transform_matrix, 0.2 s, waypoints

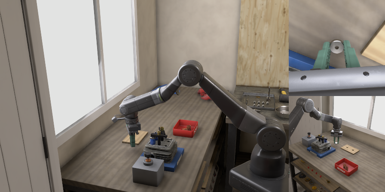R 612 370 45, 0 1 -100, 93 -38 0, 24. Base. Camera -633 1105 785, 79 -52 -31, -56 -83 -4
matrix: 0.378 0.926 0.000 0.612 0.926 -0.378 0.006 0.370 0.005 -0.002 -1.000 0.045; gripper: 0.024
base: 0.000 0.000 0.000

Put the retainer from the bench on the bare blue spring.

matrix: 0.377 0.926 -0.002 0.590 0.926 -0.377 0.004 0.357 0.003 -0.003 -1.000 0.087; gripper: 0.000
